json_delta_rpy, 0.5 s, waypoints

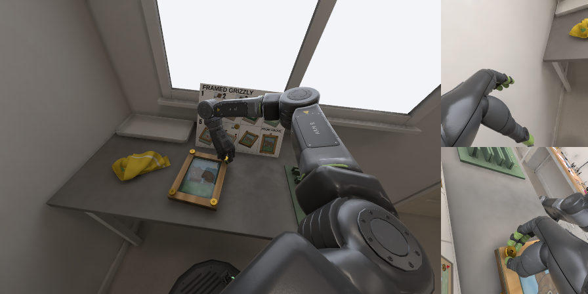R 425 -340 49, 0 0 -100, -100 -3 0, 16, tips 14 30 124, 24 62 125, 6 61 125, -10 41 58, -21 40 53. L 299 407 348, 0 0 -100, -100 0 0, 96, tips 15 12 123, 21 -106 124, 4 -106 125, -13 -107 122, -28 -104 102. Base. Head -36 41. Camera 109 -49 541, 55 -45 -71, -59 -81 6

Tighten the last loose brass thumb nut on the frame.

{"right": {"position": {"x": -0.7, "y": -1.9, "z": 0.1}, "rotation": {"roll": 0.0, "pitch": -0.1, "yaw": -63.7}, "grip": 0.02, "thumb": {"thumb_x": 3.3, "thumb_y": 15.1, "thumb_z": -4.1}, "index": {"index_x": -1.5, "index_y": -7.9, "index_z": -2.7}, "middle": {"middle_x": -0.3, "middle_y": -4.5, "middle_z": -2.2}, "ring": {"ring_x": 0.0, "ring_y": 1.3, "ring_z": -1.9}, "little": {"little_x": 0.0, "little_y": 1.0, "little_z": -1.5}}, "left": {"position": {"x": -0.5, "y": -0.5, "z": 0.6}, "rotation": {"roll": 0.0, "pitch": -0.1, "yaw": 0.0}}}
